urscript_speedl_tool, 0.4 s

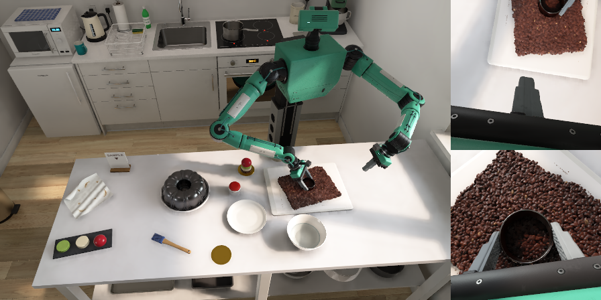R 407 1399 1073, 56 78 -27, -44 0 -90, 70. L 661 1246 1040, -50 87 -4, -7 1 100, 0. Base. Camera 1443, -2 73 69, 100 2 0

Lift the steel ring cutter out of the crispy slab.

speedl(in_tool([0.001, -0.003, 0.002, -0.27, -0.01, 0.36]), a=5) # right
rq_move(114) # right
speedl(in_tool([0.000, 0.000, 0.000, 0.00, 0.00, 0.00]), a=5) # left
rq_move(255) # left
set_base([0.000, 0.000, 0.000])
